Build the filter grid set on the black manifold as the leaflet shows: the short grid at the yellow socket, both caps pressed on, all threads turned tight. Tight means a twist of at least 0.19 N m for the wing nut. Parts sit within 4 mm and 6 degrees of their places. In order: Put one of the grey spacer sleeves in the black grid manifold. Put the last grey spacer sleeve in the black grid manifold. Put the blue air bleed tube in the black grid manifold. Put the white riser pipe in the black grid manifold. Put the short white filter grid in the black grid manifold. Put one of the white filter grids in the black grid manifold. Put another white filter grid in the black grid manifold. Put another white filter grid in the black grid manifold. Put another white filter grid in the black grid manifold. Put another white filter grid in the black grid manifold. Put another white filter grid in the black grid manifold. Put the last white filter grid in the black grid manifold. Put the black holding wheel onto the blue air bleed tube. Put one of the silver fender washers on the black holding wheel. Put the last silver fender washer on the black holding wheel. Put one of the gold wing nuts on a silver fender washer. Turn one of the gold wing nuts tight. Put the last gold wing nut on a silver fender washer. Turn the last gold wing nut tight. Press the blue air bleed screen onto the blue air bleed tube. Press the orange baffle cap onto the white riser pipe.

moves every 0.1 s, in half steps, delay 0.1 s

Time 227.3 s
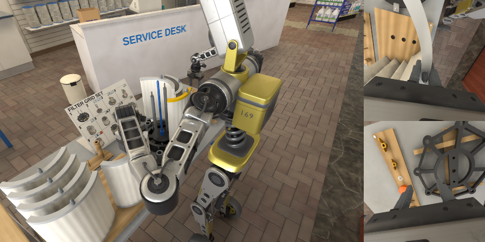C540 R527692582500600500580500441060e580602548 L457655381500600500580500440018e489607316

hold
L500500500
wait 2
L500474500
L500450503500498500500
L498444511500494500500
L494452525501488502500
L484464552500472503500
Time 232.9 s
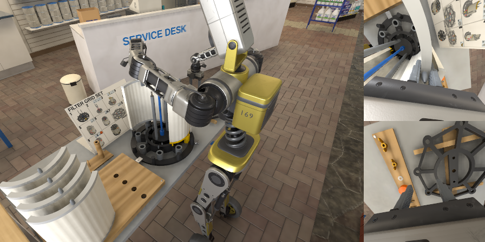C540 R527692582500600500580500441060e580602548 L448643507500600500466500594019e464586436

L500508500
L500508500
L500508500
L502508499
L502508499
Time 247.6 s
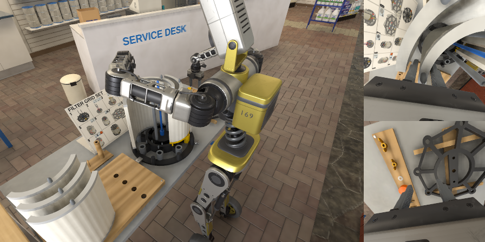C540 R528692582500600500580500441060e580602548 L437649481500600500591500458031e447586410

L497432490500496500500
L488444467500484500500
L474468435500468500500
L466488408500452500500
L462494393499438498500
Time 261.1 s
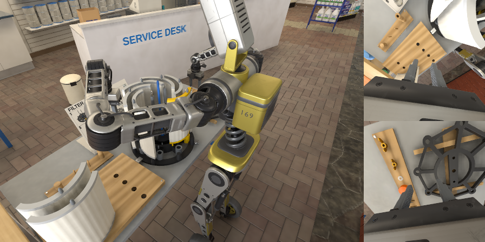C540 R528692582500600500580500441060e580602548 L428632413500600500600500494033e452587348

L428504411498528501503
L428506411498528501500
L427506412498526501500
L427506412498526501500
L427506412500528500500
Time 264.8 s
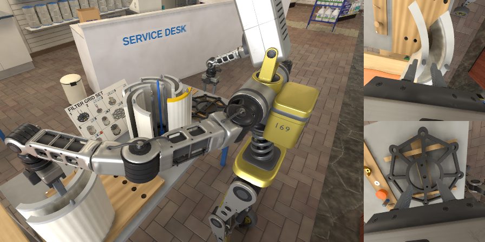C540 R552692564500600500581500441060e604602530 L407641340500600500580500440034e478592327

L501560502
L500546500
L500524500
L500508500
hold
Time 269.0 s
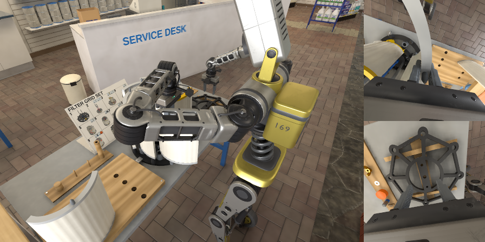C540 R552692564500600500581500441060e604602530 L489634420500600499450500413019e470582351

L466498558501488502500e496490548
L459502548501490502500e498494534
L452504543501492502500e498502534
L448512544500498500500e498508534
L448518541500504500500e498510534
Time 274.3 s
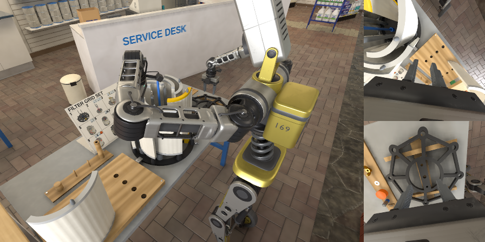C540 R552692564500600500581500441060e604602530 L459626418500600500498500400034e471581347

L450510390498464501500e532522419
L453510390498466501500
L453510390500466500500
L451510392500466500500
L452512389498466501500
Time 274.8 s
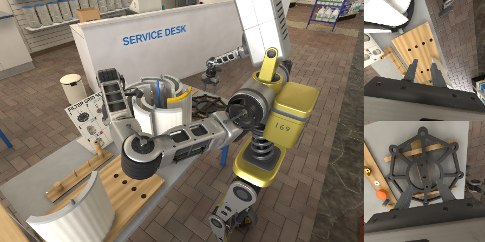C540 R552692564500600500581500441060e604602530 L446628387500600501531501405034e480588325

L451512392498466501503
L454510395498468501500
L458510407498472501500
L468508431500478500500
L475506444500482500500
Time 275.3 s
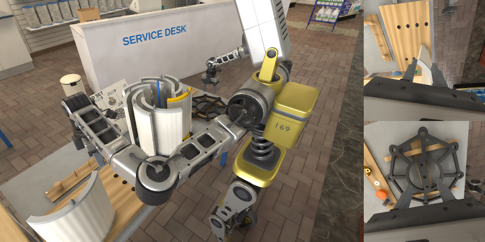C540 R552692564500600500581500441060e604602530 L433631358500600500559500419037e488594314

L470506437498480501500
L462510423498476501500
L457514412500474500500
L462518419500474500500
L473524448498482501500
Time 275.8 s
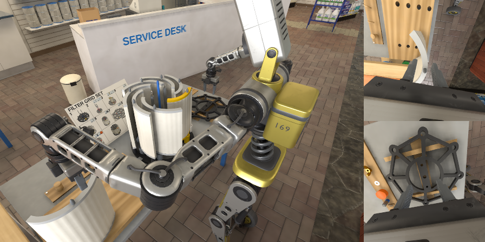C540 R552692564500600500581500441060e604602530 L424634338500600501575500434037e489595312

L486524475498492501500
L494514492
L499504498
hold
hold
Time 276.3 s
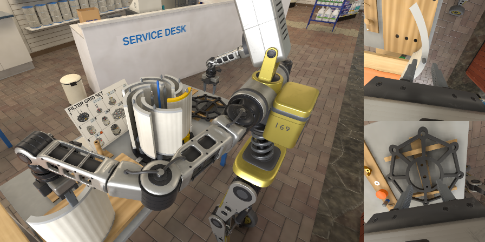C540 R552692564500600500581500441060e604602530 L420639330500600500580500441037e489595313

hold
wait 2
L500520500
L500542503500500500497
L500554503
L498556501
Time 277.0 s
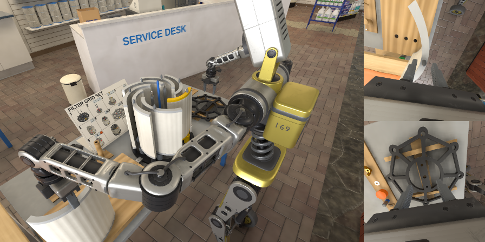C540 R552692564500600500581500441060e604602530 L420643330500600500580500440034e489596312

L500550500
L500540500
L500522500
hold
hold
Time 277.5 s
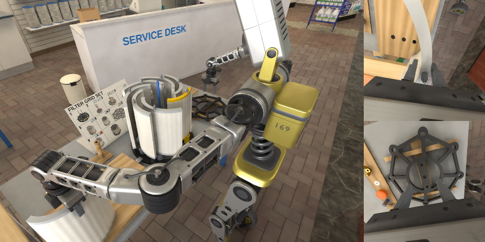C540 R552692564500600500581500441060e604602530 L420655331500600500580500440034e490597312

L500498500500500500466
hold
hold
hold
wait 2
L500474500
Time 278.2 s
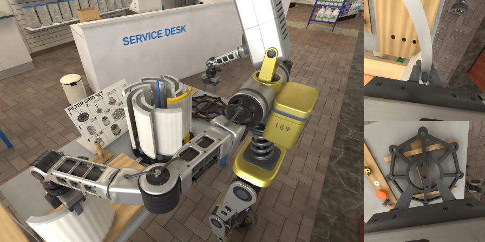C540 R552692564500600500581500441060e604602530 L420655331500600500580500440019e490597312

L501448502
L510442510500502500500
L522452523500504500500
L543470548501506502500
L566488571501510502500
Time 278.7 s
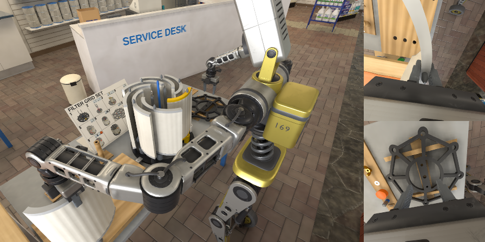C540 R552692564500600500581500441060e604602530 L421645332500600500580499440019e490597311

L577494582500512500500
L580494587500512497500
L582496589502512499500
L582496589502512499500
L583496590502512499500
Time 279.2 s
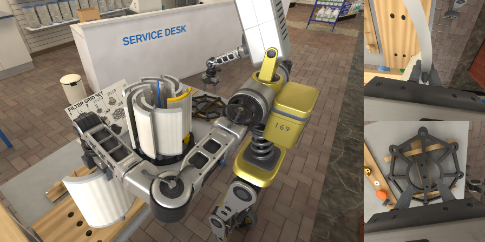C540 R552692564500600500581500441060e604602530 L442642355499600499573500431019e496598307

L583494590502512499500
L583494590502512499500
L582496589502510499500
L583496590502510499500e457484542
L583496590502512499500e452476553
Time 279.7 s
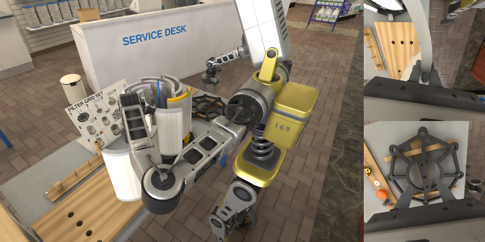C540 R552692564500600500581500441060e604602530 L465641379499600499565500424019e490596312

L582496589502510499500
L579494586502508499500
L577496580
L571496574
L565496566
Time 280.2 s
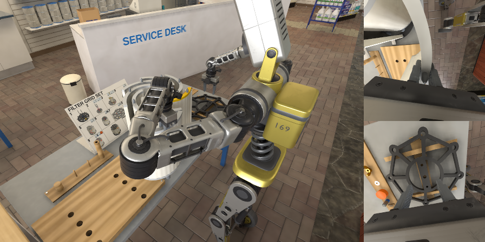C540 R552692564500600500581500441060e604602530 L487640402500600500558500419019e475590331

L560496560500498500500
L553496550500496500500e480478577
L548496544502494499500e489478568
L550496540502492499500e494482572
L558496544500490500500e494480579
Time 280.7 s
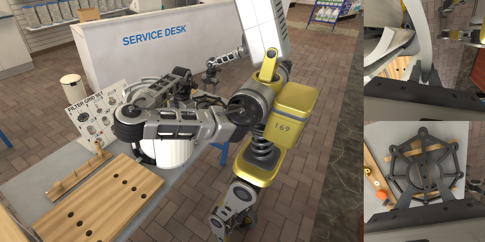C540 R552693564500600500581500441060e604602530 L502640417500600500560500420019e468584355

L575496554500486500500
L591494564500482500500
L594494569502482499500
L589494568503482500500
L578494567503484500500
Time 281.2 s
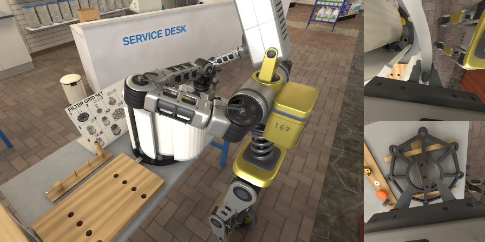C540 R552692564500600500581500441060e604602530 L525639433500600499571499430019e471579385

L562494569502486499500e548484587
L539496576502490499500
L516496578502494499500
L492496563500496500500
L472496546501498502500
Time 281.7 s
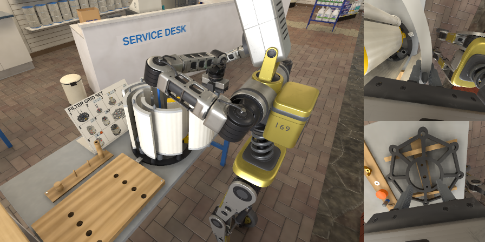C540 R552692564500600500581500441060e604602530 L539638451500600499579499438019e483576408

L449494536
L430494527
L421496512500504500500
L422496496500508500500
L433496488501512502500
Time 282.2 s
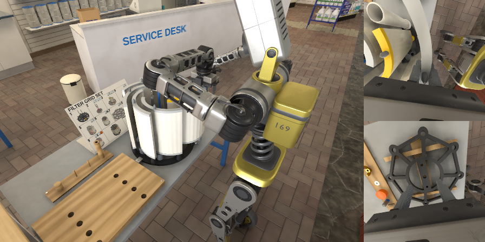C540 R552693564500600500581500441060e604602530 L525637462500600500579499438019e480579406

L447496482501516502500
L450496477500526500500
L449496476500534500500
L449498476500538500500
L453498478500538500500
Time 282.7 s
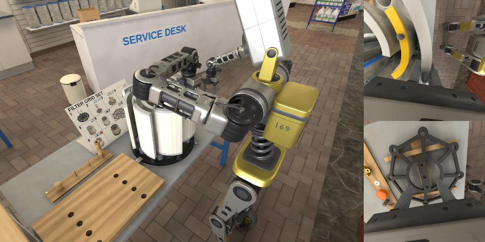C540 R552692564500600500581500441060e604602530 L509637457500600500564500423019e474581394

L458500481501538502500
L465504484501536502500
L477514490498524501500
L489522496498510501500
L496516498
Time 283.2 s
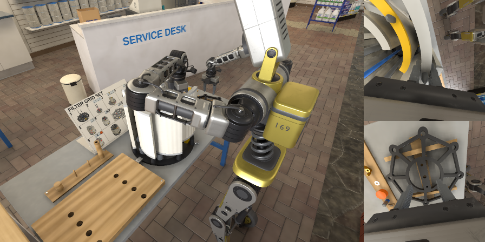C540 R552692564500600500581500441060e604602530 L498639452500600500536500407019e470584386

L500504500
L500498500502500499500
hold
hold
hold
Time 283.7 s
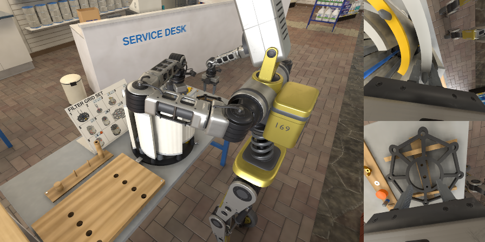C540 R552692564500600500581500441060e604602530 L498641452500600500534500406019e470586385

hold
L501498502
L501500502
L501504502
L501506502
L500508500
L500510500
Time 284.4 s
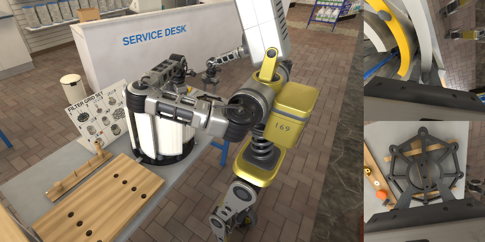C540 R552692564500600500581500441060e604602530 L498642452500600500535500406019e470586386

L500510500
L502510499e501498502
L502510499
L500508500
L500508500
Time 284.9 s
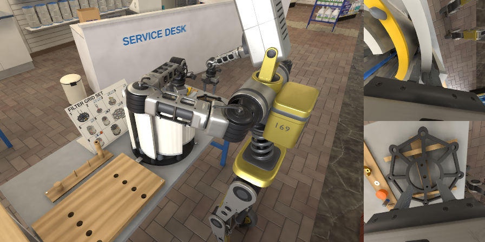C540 R552692564500600500581500441060e604602530 L498645452500600500535500406019e470587386

L500508500
L500510500
L500510500
L500506500
hold
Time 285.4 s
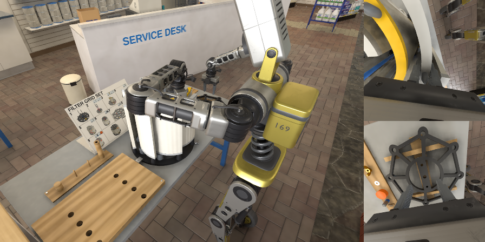C540 R552692564500600500581500441060e604602530 L498649452500600500535500406019e470588386

hold
L500498500
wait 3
R496516495500500500497 L500500500500500500512
R490536490 L500496500
R486554485500502500497 L500478500
R486564485 L499454498
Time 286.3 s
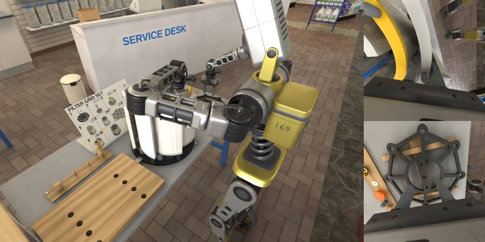C540 R551696562500600500581500441057e603604530 L498648452500600500535500406031e470588386

R490568490 L495428496500496500500
R496566495 L486414491500486500500
R499554498 L468420471500466500500
R500540500 L453436448500446500504
R500536500 L455458426499434498500
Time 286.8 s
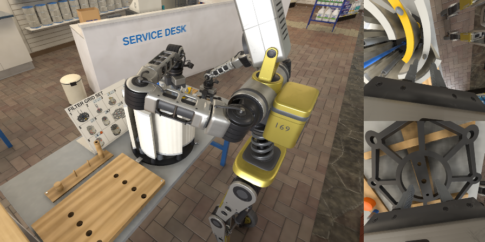C540 R549714560500600499580499440054e595615527 L494630449500600500547500412031e470580381

R500538500 L464480412499430498500e498488407
R500538500 L471494404498428501500
R499532498500500500460 L477500402498430501504
R500518500501500502460 L482502409500436500500
R500506500501500502460 L484504419499444498500
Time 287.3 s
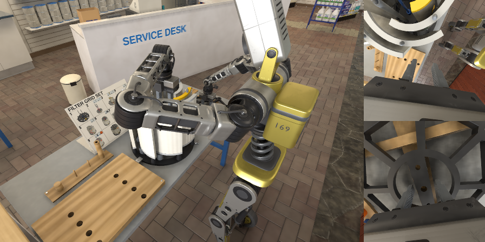C540 R549724560500600499580499440043e590623524 L484624425500600500591500459039e470578355

R501502502502500499490 L488504437497456500500
R501502502502500499490 L490504453498468501500
R501502502500500500490 L492504459500472500500
L492502463499474498500
L494500479497484500500
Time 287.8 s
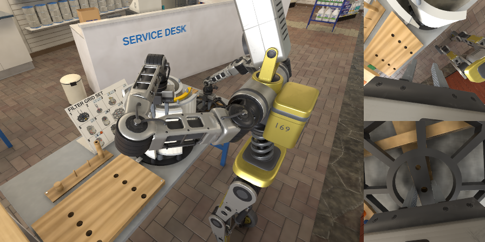C540 R548724560500600500580500440034e590623523 L481625408500600501600500499039e474582337

L499500496498496501500
hold
hold
R500478500
R499448498
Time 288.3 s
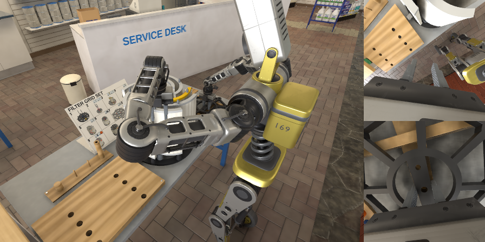C540 R548724560500600500580500440034e590623523 L481625405500600500600500506039e475583335

R492414496
R487392490500498500500e531422524 L500500497
R482382486500496500500e533420518
R481382484e531430512
R481384484500498500500e528438507
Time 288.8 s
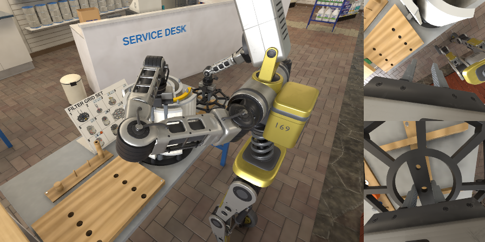C540 R546702558500600500581500441034e599606529 L480625405500600500600500506039e475583335

R481382484500496500500e522446503
R481382484e520448500
R481382484498498501500e512450499
R478382484498498501500
R480384483
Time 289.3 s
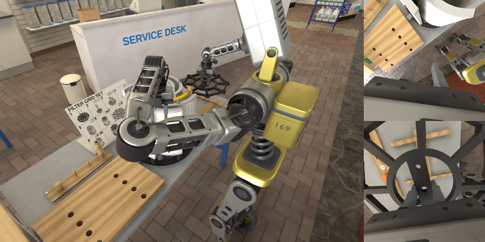C540 R542673554500600500582500443034e605591530 L481625405500600500600500506039e475583335

R477384480500498500500
R473388478
R471400474
R470416473
R474438475
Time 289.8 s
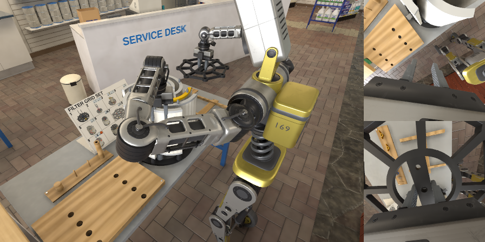C540 R535640548500600500583500444034e604580528 L481625405500600500600500506039e475583335

R474454475
R458454461500502500500e465472486
R444450445e451466482
R433452430e443468478
R428458421e435472474
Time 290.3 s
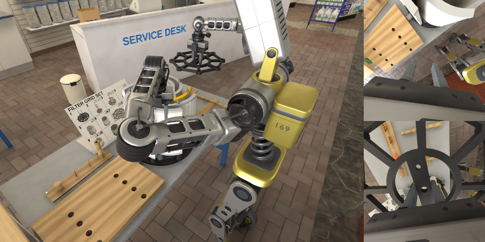C540 R526627540500600500582500443034e595573525 L481625406500600500600500506039e475583335

R426464418500502500500e432476469
R425468416e431480464
R426474415e429484458
R427478412e430486453
R427482412500502503500e426490448
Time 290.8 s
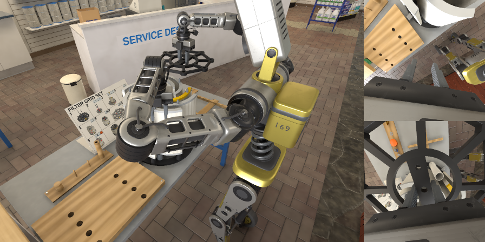C540 R506617518501600500582499442034e575567515 L480625405500600500600500506039e475583335

R427488412e427496442
R429496416e429502438
R434504422500500500500
R450508440
R465508456
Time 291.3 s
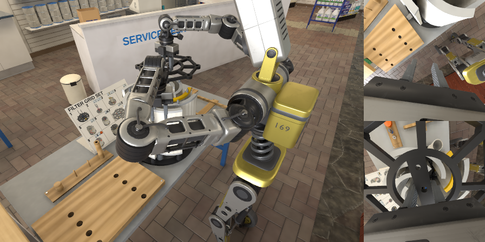C540 R483615492500600500581500441034e555567499 L480625405500600500600500506039e475583335

R468514461501502502500
R466520461
R470526467
R482526479
R493514490
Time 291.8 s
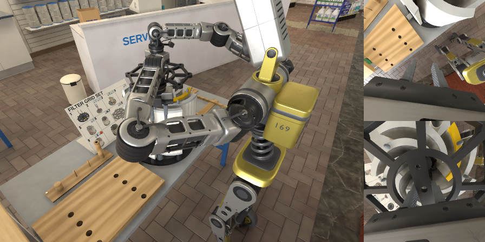C540 R474620480500600500580500441034e545571488 L480625405500600500600500506039e475583335

R499502498
hold
hold
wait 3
R499500498
R499504498
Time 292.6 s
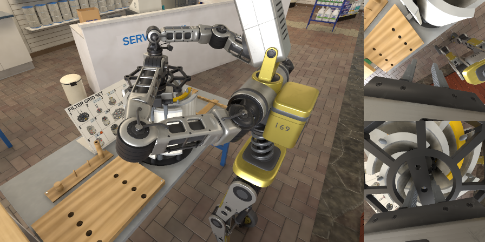C540 R473623479500600500580500441034e545573488 L480625405500600500600500506039e475583335

R500514500499502498500
R501522502
R500528500500500500500
R502528499
R502522499
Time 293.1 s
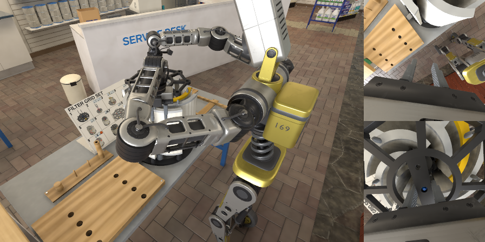C540 R472629479500600500580500440034e544575488 L480625405500600500600500506039e475583335

R500514500
R500506500
hold
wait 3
R500498500
R500502500
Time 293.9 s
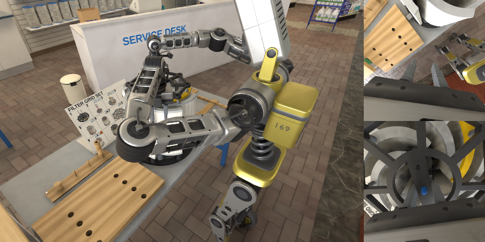C540 R473632479500600500580500440034e544577489 L480625405500600500600500506039e475583335

R502508499
R502508499
R500508500
R500508500
R500508500
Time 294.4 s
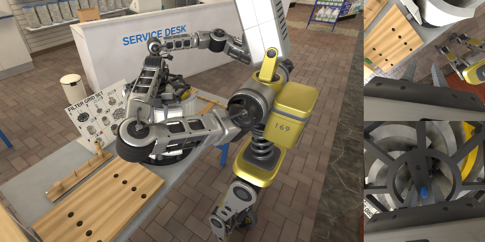C540 R473634479500600500580500440034e544578490 L480625405500600500600500506039e475583335

R500506500
R500506500
R502508499
R502508499
R500506500
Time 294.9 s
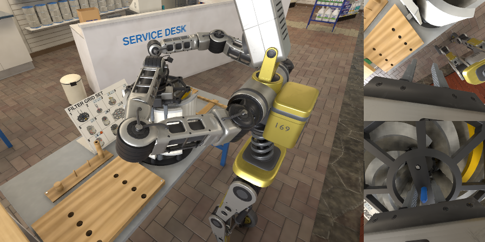C540 R473638479500600500580500440034e544579490 L480625405500600500600500506039e475583335

R500506500
R502508499
R502508499
R500508500
R500504500
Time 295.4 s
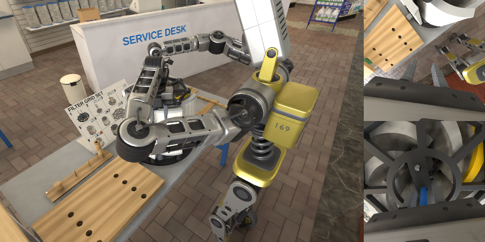C540 R473640479500600500580500440034e544580491 L480625405500600500600500506039e475583335

R500502500
hold
hold
R500498500
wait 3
R500500500500500500512
hold
hold
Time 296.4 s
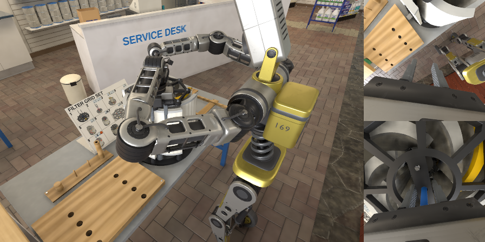C540 R473640479500600500580500440039e544581491 L481625405500600500600500506039e475583335

R500482500
R502458499
R502428499
R500406500
R509416508500504500500
